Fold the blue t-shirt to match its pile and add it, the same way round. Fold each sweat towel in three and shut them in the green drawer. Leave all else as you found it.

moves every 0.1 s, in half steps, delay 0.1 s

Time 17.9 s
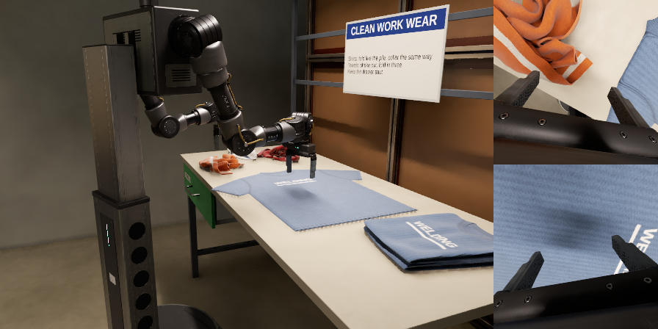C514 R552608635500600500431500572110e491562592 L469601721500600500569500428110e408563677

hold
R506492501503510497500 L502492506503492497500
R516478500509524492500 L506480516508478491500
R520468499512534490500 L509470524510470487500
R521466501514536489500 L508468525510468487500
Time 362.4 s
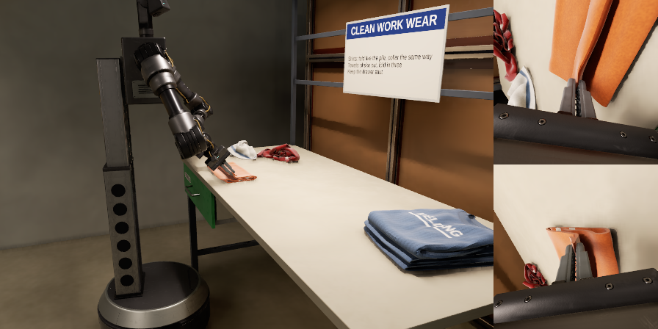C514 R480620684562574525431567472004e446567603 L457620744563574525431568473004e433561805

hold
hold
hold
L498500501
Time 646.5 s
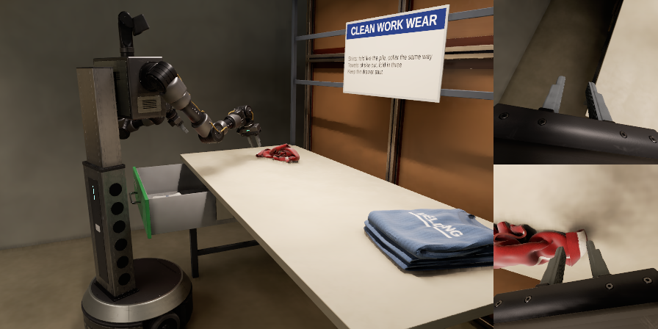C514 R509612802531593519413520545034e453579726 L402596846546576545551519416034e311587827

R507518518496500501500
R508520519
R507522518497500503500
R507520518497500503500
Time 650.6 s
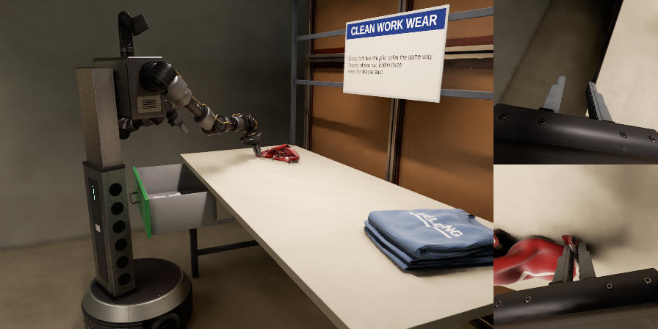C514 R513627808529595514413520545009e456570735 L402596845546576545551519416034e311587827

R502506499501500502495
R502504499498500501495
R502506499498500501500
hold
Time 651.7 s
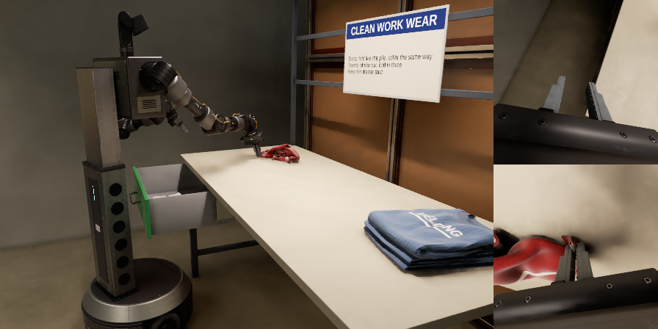C514 R513627808529595514413520545005e456570735 L402596845546576545551519416034e311587827

R496482495503500500500
R496464493506498501490
R495454491507498499500
R496448493507498499500
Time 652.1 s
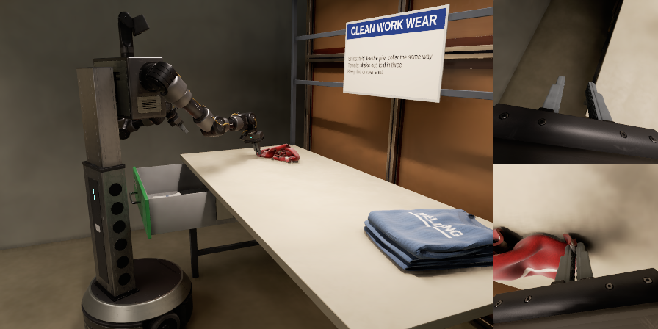C514 R513624808529595515413519545005e454572733 L402596846546576545551519416034e311587827

R495450494506500501500
R496448495507498499500
R489442493509490495500
R487438490511480488500
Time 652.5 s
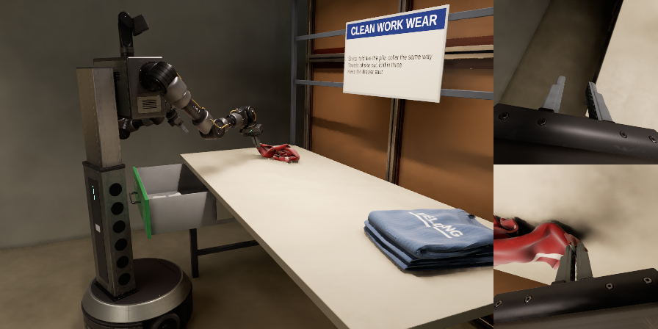C514 R512612806529593521412517545005e453575731 L402596846546576545551519416034e311587827

R485436489511476485500
R484436487513476484500
R484434490513478484500
R482436491513476484500
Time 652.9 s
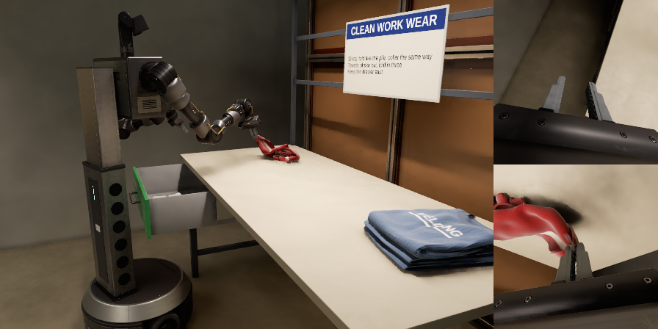C514 R509599804533588534408522533005e450581726 L402596845546576545551519416034e311587827

R482436491510476484500
R484436490509478482500 L500500500
R481442493506480479500
R478450495501482476500
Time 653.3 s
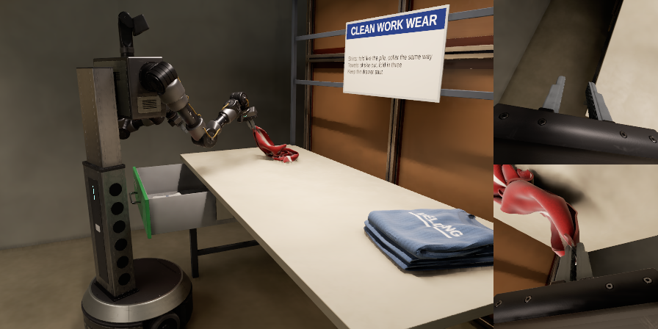C514 R505585802537581546407531520005e444584727 L402596846546576545551519416034e311587827

R476452499498484473500
R476452499498484473500
R475454498498484473500e515504477
R475454498498484473500e518502478
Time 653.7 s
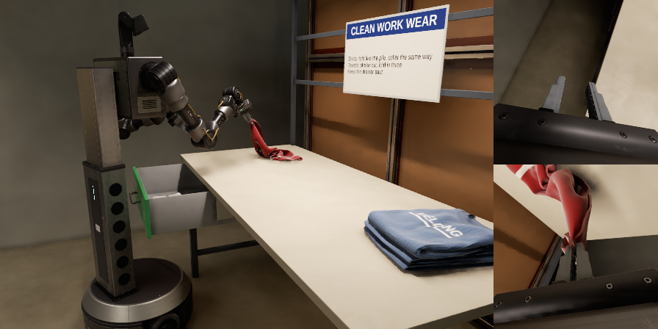C514 R500575801545573551413548509005e444585724 L402596846546576545551519416034e311587827

R475452498498484473500e519500479
R475452498498482473500e518498485
R476452499498482473500e518498488
R474452500498484473500e522494489
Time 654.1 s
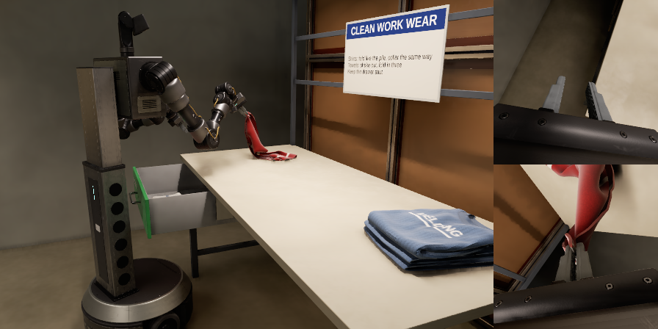C514 R495565800552564556423564499005e448586719 L402596845546576545551519416034e311587827

R470454501495486473500
R467456504493488470500
R465456505492488468500
R465456505490486469500
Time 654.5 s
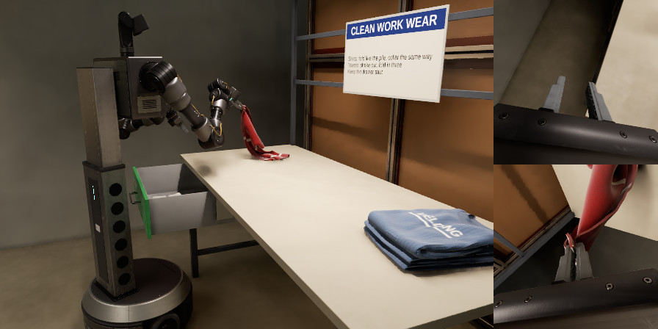C514 R489555801559555560438578489005e456583716 L402596846546576545551519416034e311587827

R465458505490486469500
R463456505490488469500
R466458502490488469500
R470460504493488472500
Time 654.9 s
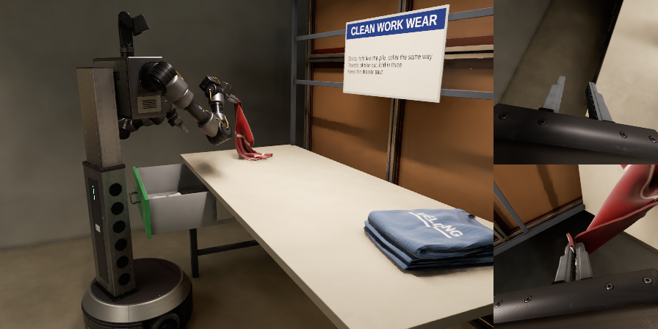C514 R481546802565545562459589479005e464576717 L402596846546576545551519416034e311587827

R481476502496492483500
hold
hold
hold
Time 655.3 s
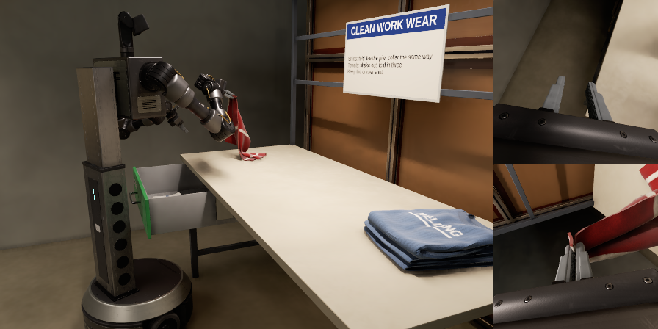C514 R477541802566538564472592474005e467573719 L402596846546576545551519416034e311587827

R500498500 L500498500
R500488500e501488502 L500490500e500490500
R500474500499500498500e503472500 L500476500e500476500
R500460500e501460502 L499460498e500462500
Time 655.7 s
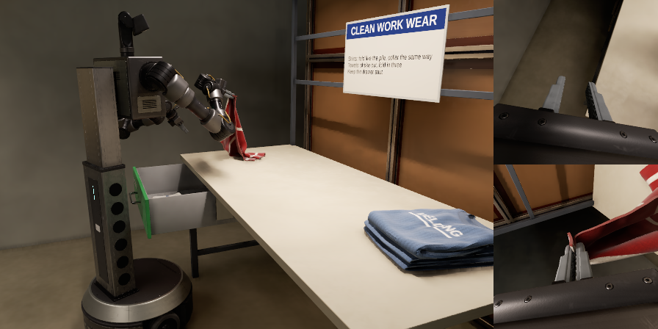C514 R477540802566538564472592474005e467572719 L402595846546576545551519416034e311587827

R499450498e498456504 L499450498e501454504
R499448498e497456505 L499446498e502452506
R500454500e498458501 L500454500e501456502
R500454500e500456500 L500456500e501456502
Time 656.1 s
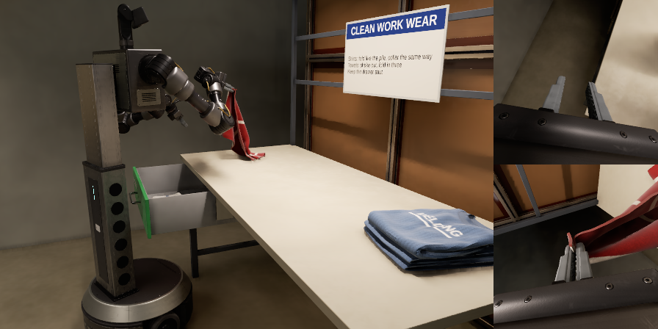C514 R477531802566539564472592473005e466563720 L402585845546576545551519416034e311578828

R500454500e502456499 L500458500e500458500
R500456500e502456499 L499458498e500458500
R500460500e502458499 L499460498e500460497
R499458498e502458499 L500458500e500458500
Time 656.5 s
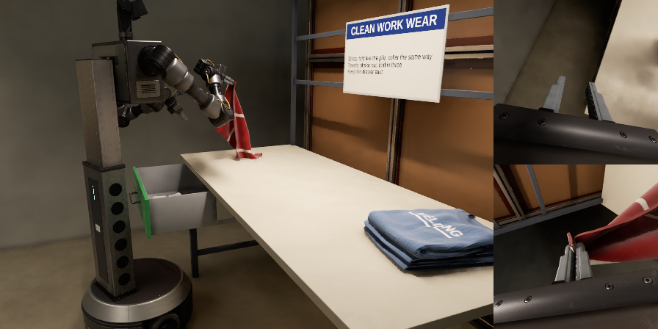C514 R477521802567538564472592473005e466554720 L402576846546576545551519416034e311569828

R500456497e502458499 L500456500e500458500
R502458499e502458499 L500458500e500458500
R500460500e502458499 L500460500e500460497
R500466500e505458493 L500466500e498462494
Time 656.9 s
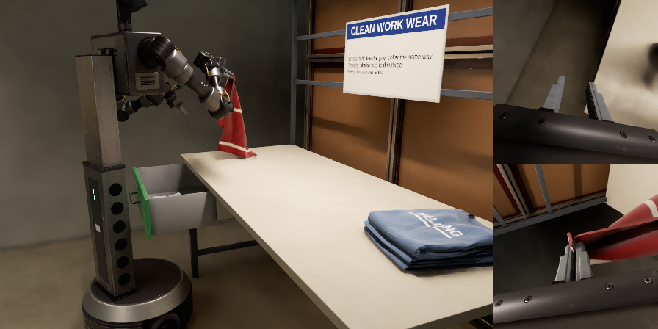C514 R477513802567539564472592473005e466546720 L402568846546576545551519416034e311560828

R500478500e507466489 L499480498e495472491
hold
L502498499
hold
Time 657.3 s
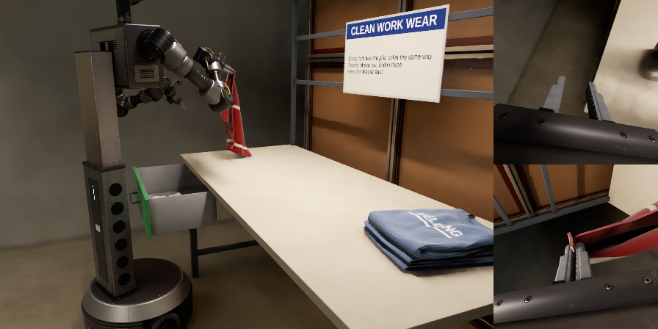C514 R477508802567538564472592473005e467539719 L402563845546577545551519416034e311554827

hold
hold
B500500499
B500500492
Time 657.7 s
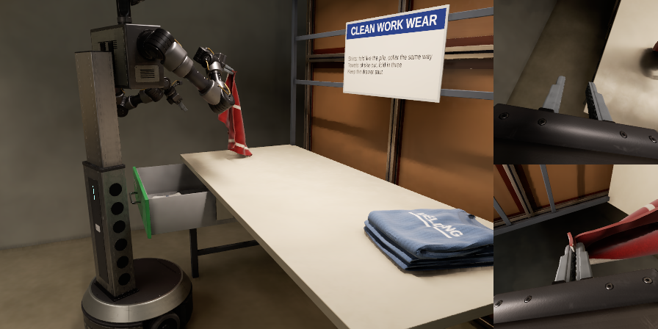C514 R477508802567539564472592473005e467539719 L402563846546576545551519416034e311554827

B500500478
R502500496 B500500462
B500500448
L505498496 B500500438
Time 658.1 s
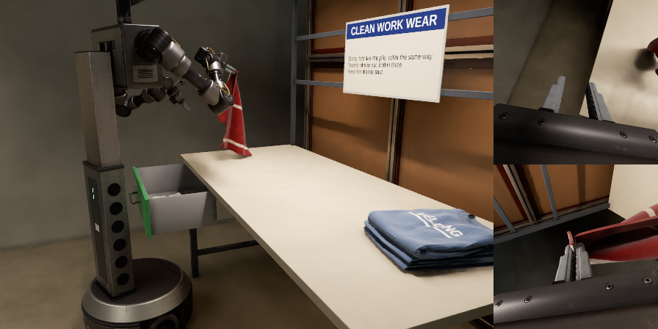C514 R482508795570538560471592475005e467539712 L409563842549576542545519413034e318554829

R502498496 L505498496 B500500431
R500498497 B500500429
B500500430
R497498500502502499500 B500500435
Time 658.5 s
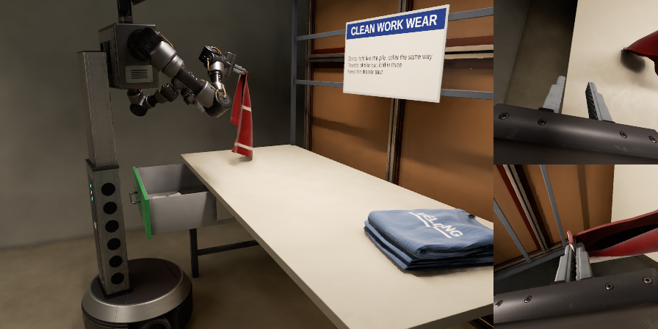C514 R496508766581539545466592481005e464540689 L434563828556576532527519406034e341554833

B500500444
R500498500 B500500456
L497500503 B500500469
R498498504 B500500486
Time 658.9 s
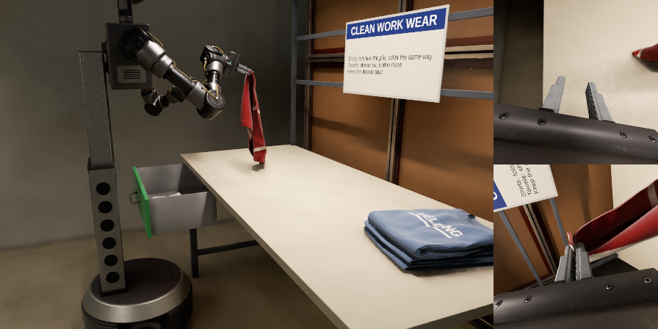C514 R502508740587538530464593488005e458539669 L452563811561576522511519402034e362554833

R498498507500500500500 L495500504
hold
hold
hold
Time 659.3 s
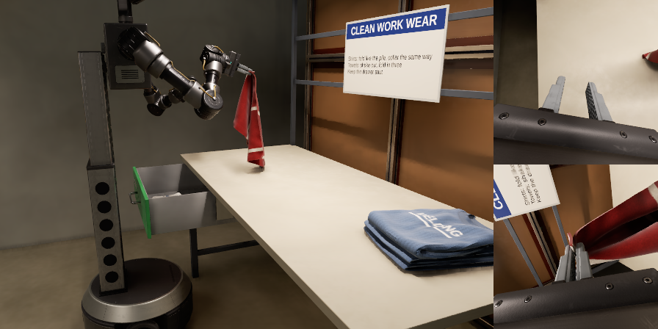C514 R503508737588538528464592488005e457539667 L454563809561576520508519402034e364554833

hold
hold
hold
hold
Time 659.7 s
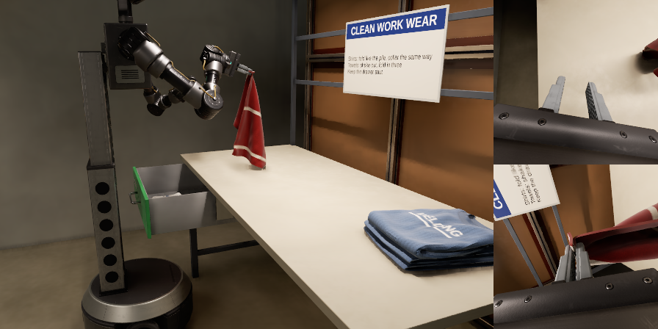C514 R503508737588538528464592488005e457539667 L454563809561576520509519402034e364554833

hold
hold
hold
hold
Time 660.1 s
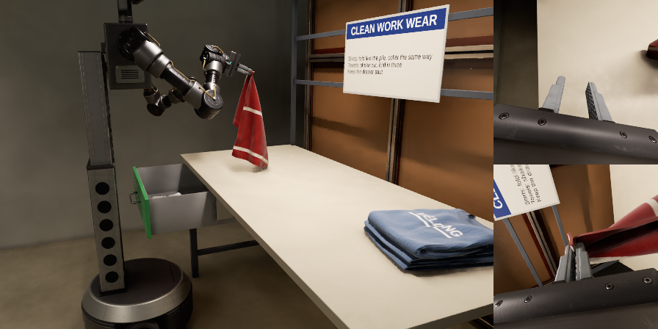C514 R503508738588538528464592488005e457539667 L454563810561576520509519402034e364554833

hold
hold
hold
hold
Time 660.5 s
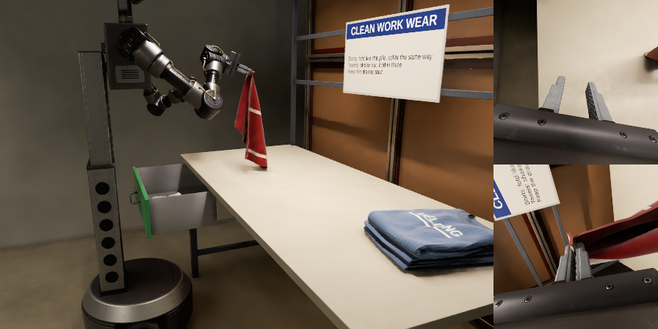C514 R503508738588538528464592488005e457539667 L454563809561576520509519402034e364554833

hold
hold
hold
hold
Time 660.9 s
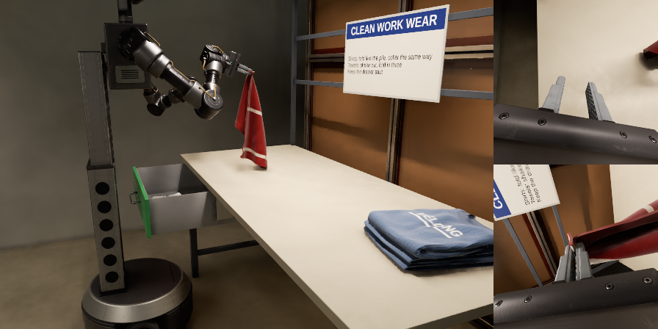C514 R503508737588538528464592488005e457539667 L454563809561576520509519402034e364554833

hold
hold
hold
hold
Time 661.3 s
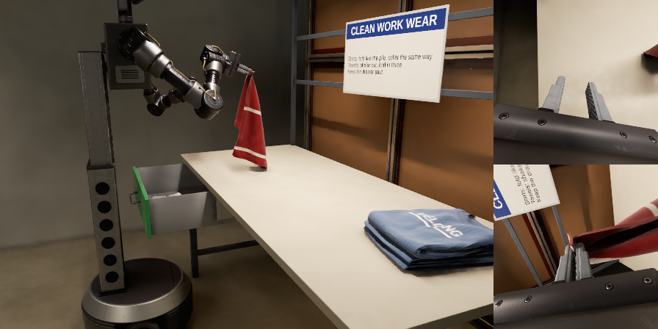C514 R503508737588538528464592488005e457539667 L454563809561576520509519402034e364554833

hold
hold
hold
hold
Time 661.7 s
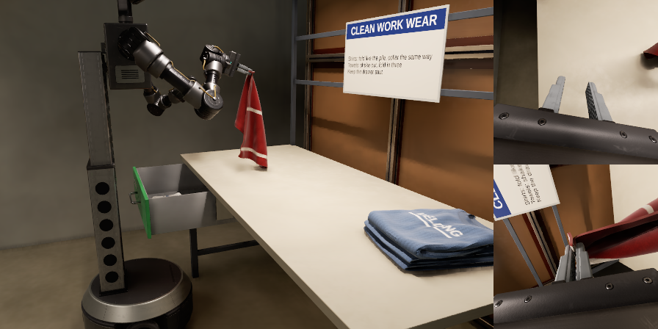C514 R503508737588538528464592488005e457539667 L454563809561576520509519402034e364554833

hold
hold
hold
hold
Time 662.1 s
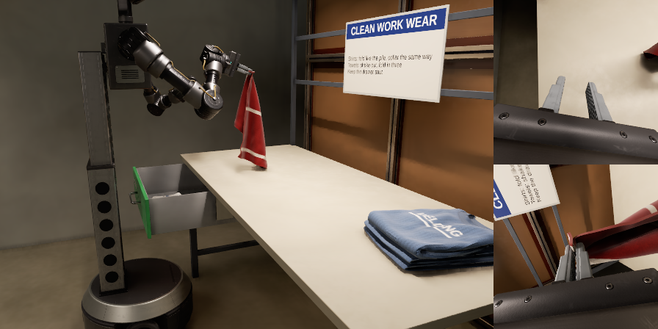C514 R503508737588538528464592488005e457539667 L454563809561576520509519402034e364554833

hold
hold
hold
hold
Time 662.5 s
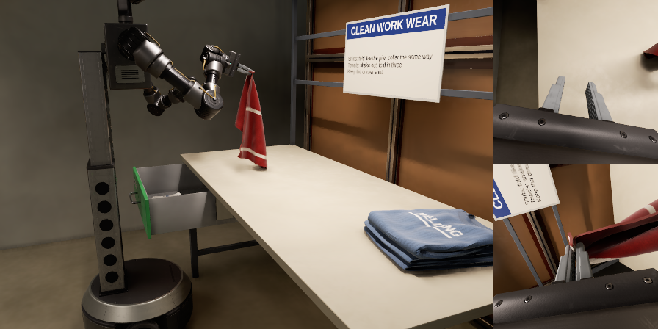C514 R503508737588538528464592488005e457539667 L454563809561576520509519402034e364554833

hold
hold
hold
hold
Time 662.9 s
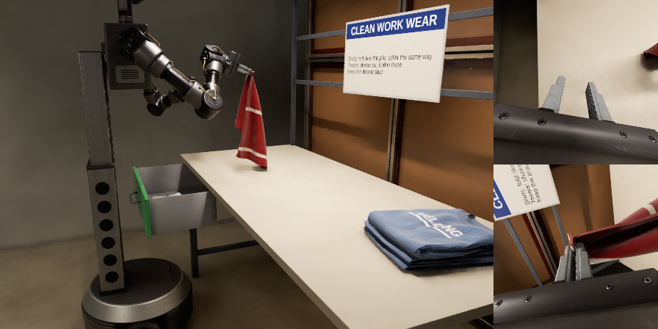C514 R503508737588538528464592488005e457539667 L454563809561576520509519402034e364554833

hold
hold
hold
hold
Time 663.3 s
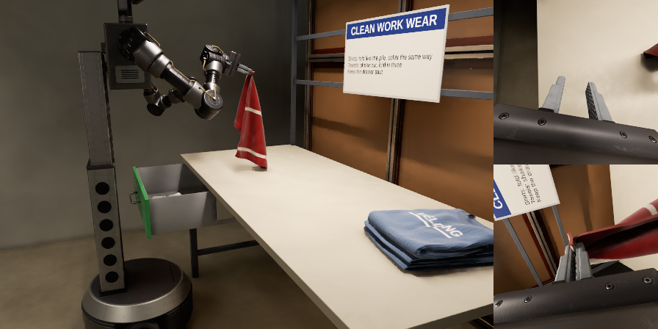C514 R503508737588538528464592488005e457539667 L454563809561576520509519402034e364554833

hold
hold
hold
hold
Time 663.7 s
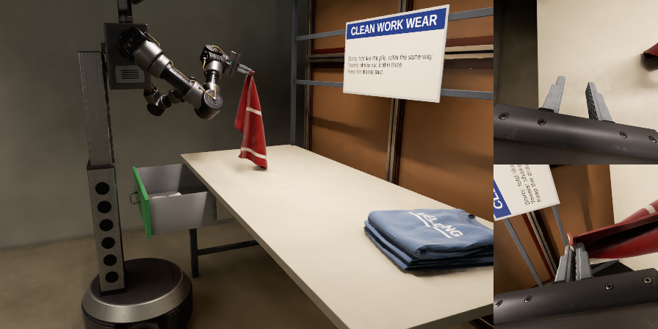C514 R503508737588538528464592488005e457539667 L454563809561576520509519402034e364554833

hold
hold
hold
hold
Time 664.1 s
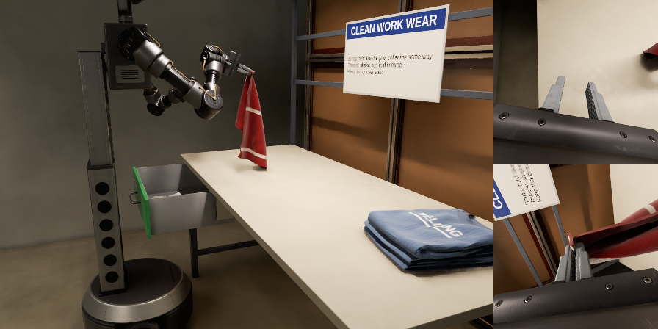C514 R503508737588538528464592488005e457539667 L454563809561576520509519402034e364554833

hold
hold
hold
hold
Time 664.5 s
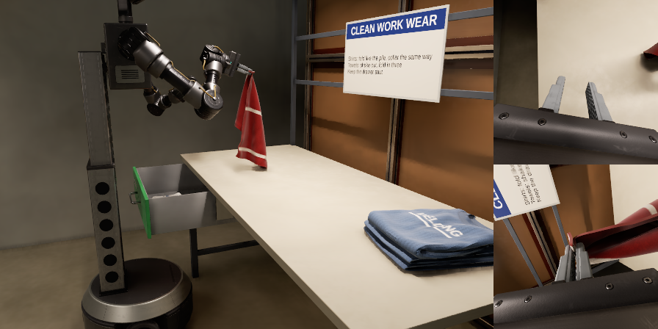C514 R503508737588538528464592488005e457539667 L454563809561576520509519402034e364554833

hold
hold
hold
hold
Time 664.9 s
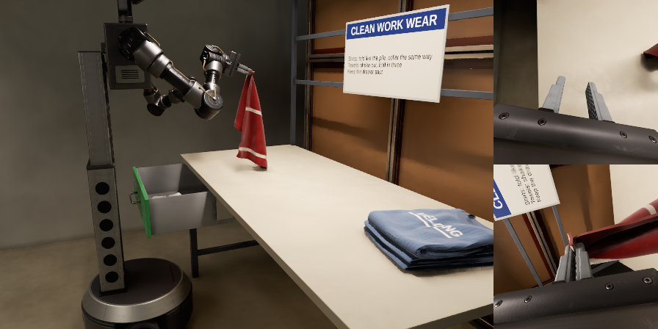C514 R503508737588538528464592488005e457539667 L454563809561576520509519402034e364554833

hold
R503498503492494494500 L503502487499500496506
R504496507485486489500 L505504475499500493500
R505496509483482486500 L506506469498502491500
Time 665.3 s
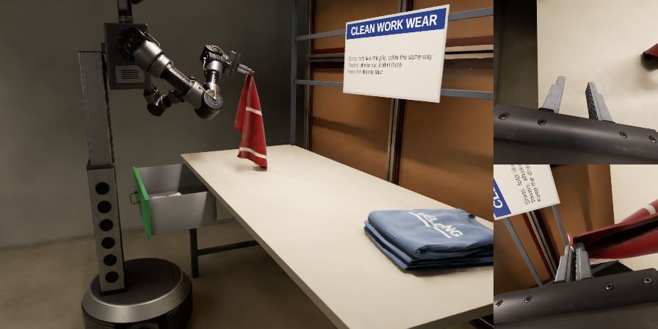C514 R503508738588537529465593486005e458538666 L454563809562576520509518402035e364554833

R505496509483482486500 L507506471498502491500
R506494508482482484500 L506506469498502491500
R505496509482482484500 L507504471498502491500
R505496509482482484500 L507506471497502490500
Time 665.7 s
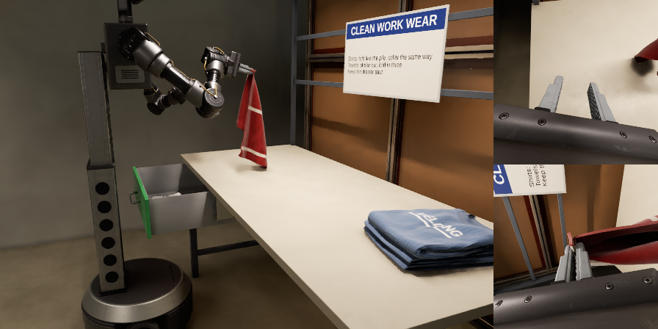C514 R504507740588532535478593470005e460537662 L456564802567572519509517402040e364552836

R505496509482482484500 L509506470497500490500
R503496510482482484500 L507504468498502491500
R505496509482482484500 L506504466496502493500
R505496509481482487500 L505506465496502493500
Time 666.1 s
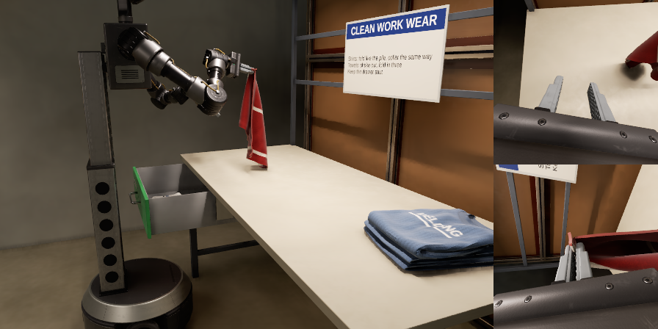C514 R505506742587527542493590456004e463532656 L458565797572567517510515402040e369544844

R505496509481482487500 L505506465496502493500
R503498510482482484500 L504508468496502493500
R505494509482482484500 L502510467496502493500
R506498508480482485500e536408449 L503508469498502491500
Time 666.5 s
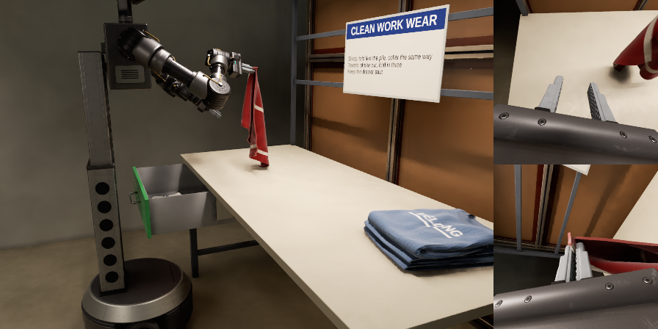C514 R506505744583524550509583445004e469522650 L459566790576563515510512401040e386525852

R505502509481480487500e527418454 L503510469498502491500e610404466
R507496505482482484500e520428458 L505510472498500491500e585436455
R504498507482482484500e509458470 L504512471498500494500e566462451
R502494509482482484500 L504506473498500494500e554466453
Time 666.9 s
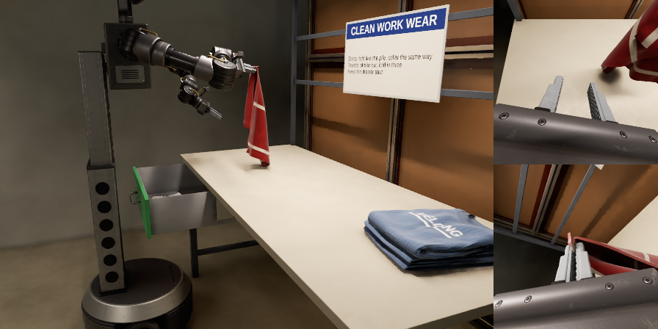C514 R507505746579523557525573436004e475506641 L461568784580558514509510401040e410503846

R502494509482482484500 L504506473498502491500e548474448
R504496507482482484500 L505506472498502491500e548484448
R504496507483482486500 L509504470498500491500
R504498507483482486500 L507506471498500491500
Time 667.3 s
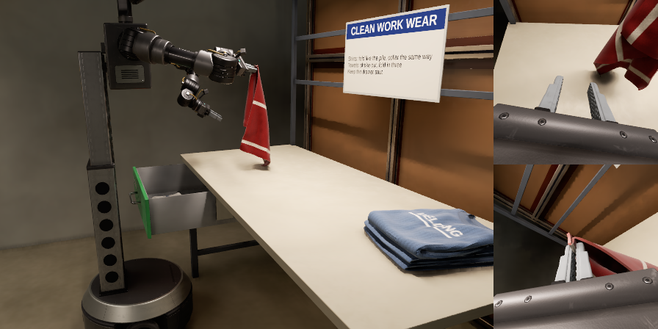C514 R508504748574522564541561432004e476501637 L462569778584553512509508401040e422497835

R502496509482482484500 L507506471498502491500
R502496512482482484500 L507504471498502491500
R503498510480482485500 L504506471498500491500
R502498509480482485500 L505506472498500491500
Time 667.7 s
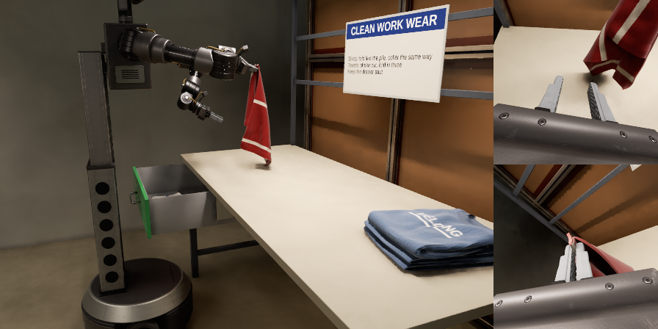C514 R509504750568523570555547431005e476498635 L464570772587548510509506401040e429495825

R502498509482482484500 L507504471498500491500
R504498507482482484500 L507504471498502491500
R504498507482482484500 L506506469498502491500
R504498507482482484500 L506504469498502491500
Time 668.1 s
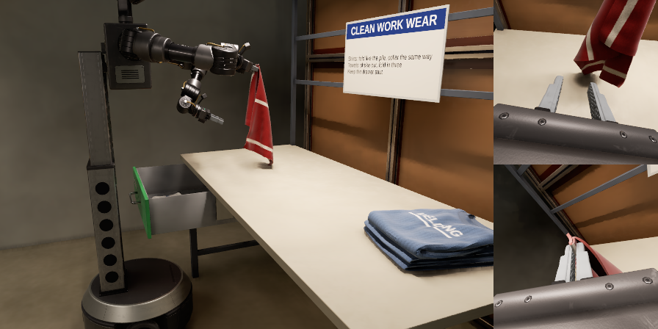C514 R510504751561526575568531433005e477494634 L465571766590542509509503400040e432497816

R502498509482482484500 L504504471498500491500
R501498507482482484500 L505504472498500491500
R502500509480482485500 L505506472498500491500
R504498507481482487500 L507506471498502491500
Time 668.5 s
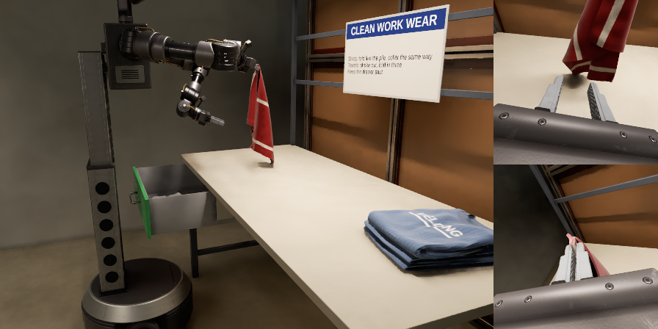C514 R510504753556529578577516439005e477490634 L466572760592537508508502400040e435499807

R502498506483484486500 L505504472499502493500
R501498504490490490500 L503502482
L501500494499500498500
hold
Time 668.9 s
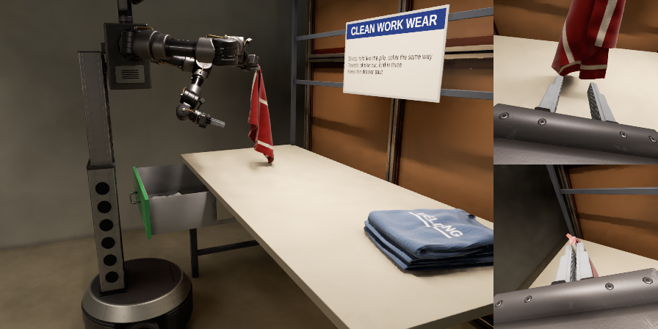C514 R511503754549534580585500448005e478486635 L467573754595532507507500400040e436501801

hold
hold
hold
hold
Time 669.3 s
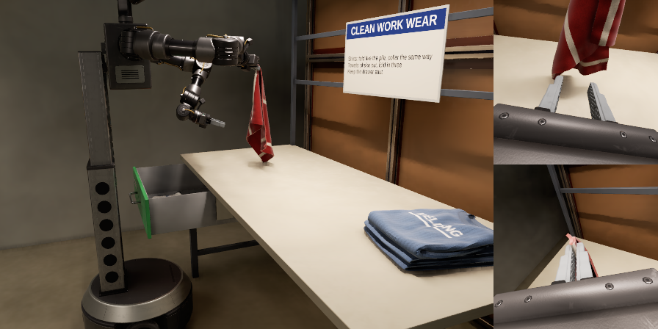C514 R511503755549534580585500448005e478486635 L467573754595532507507500400040e436501801

hold
hold
hold
hold
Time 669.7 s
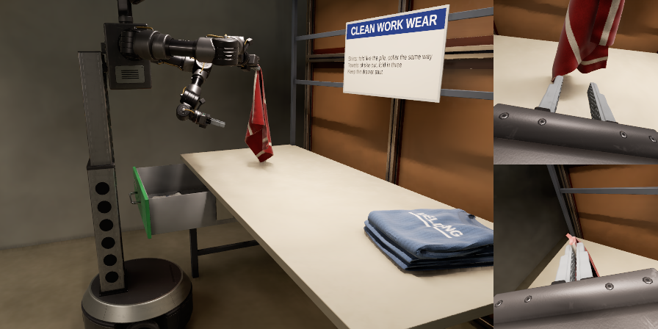C514 R511503755549534580585500448005e478486635 L468573754595532507507500400040e436501801

hold
hold
hold
hold
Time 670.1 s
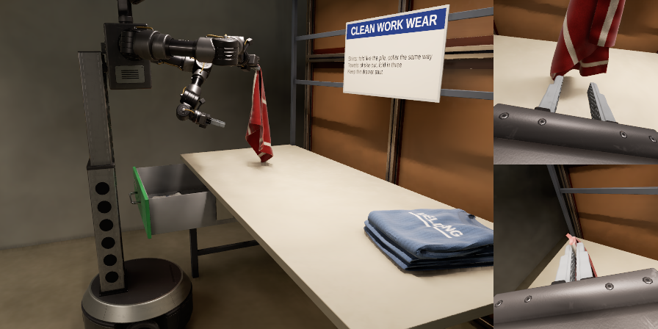C514 R511503755549534580585500448005e478486635 L468573754595532507507500400040e436501801

hold
hold
hold
hold
